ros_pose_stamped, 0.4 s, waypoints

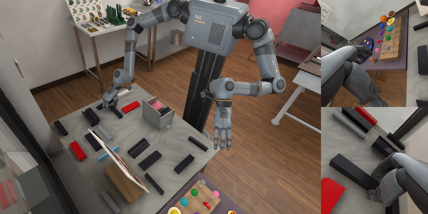R 526 -388 16, 1 0 -100, 97 -25 1, 20, tips 17 27 123, 25 64 124, 6 63 124, -13 40 65. L 512 270 203, -2 16 -99, -92 -40 -4, 96, tips 17 27 116, 31 -121 114, 6 -122 115, -20 -122 112. Base. Camera 1104 291 854, -63 -35 -69, -53 84 6
right_pose: {position: {x: 0.5260, y: -0.3876, z: 0.0163}, orientation: {x: 0.791, y: 0.611, z: 0.003, w: 0.001}}
right_gripper: {position: 0.0203}
right_thumb: {thumb_x: 0.0166, thumb_y: 0.0270, thumb_z: 0.1232}
right_index: {index_x: 0.0251, index_y: 0.0640, index_z: 0.1241}
right_middle: {middle_x: 0.0056, middle_y: 0.0635, middle_z: 0.1243}
right_ring: {ring_x: -0.0131, ring_y: 0.0403, ring_z: 0.0650}
left_pose: {position: {x: 0.5115, y: 0.2695, z: 0.2035}, orientation: {x: -0.835, y: 0.544, z: 0.054, w: 0.061}}
left_gripper: {position: 0.0960}
left_thumb: {thumb_x: 0.0172, thumb_y: 0.0271, thumb_z: 0.1155}
left_index: {index_x: 0.0308, index_y: -0.1211, index_z: 0.1137}
left_middle: {middle_x: 0.0056, middle_y: -0.1222, middle_z: 0.1150}
left_ring: {ring_x: -0.0196, ring_y: -0.1224, ring_z: 0.1118}
base: {forward: 0.0000, left: 0.0000, turn_left: 0.000}

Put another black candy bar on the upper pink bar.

right_pose: {position: {x: 0.5264, y: -0.3877, z: 0.0202}, orientation: {x: 0.792, y: 0.611, z: 0.004, w: 0.002}}
right_gripper: {position: 0.0046}
right_thumb: {thumb_x: 0.0205, thumb_y: 0.0569, thumb_z: 0.1125}
right_index: {index_x: 0.0241, index_y: 0.0512, index_z: 0.1205}
right_middle: {middle_x: 0.0056, middle_y: 0.0488, middle_z: 0.1183}
right_ring: {ring_x: -0.0132, ring_y: 0.0403, ring_z: 0.0611}
left_pose: {position: {x: 0.5117, y: 0.2694, z: 0.2034}, orientation: {x: -0.835, y: 0.544, z: 0.054, w: 0.060}}
left_thumb: {thumb_x: 0.0171, thumb_y: 0.0290, thumb_z: 0.1146}
left_index: {index_x: 0.0306, index_y: -0.1211, index_z: 0.1138}
left_ring: {ring_x: -0.0192, ring_y: -0.1227, ring_z: 0.1113}
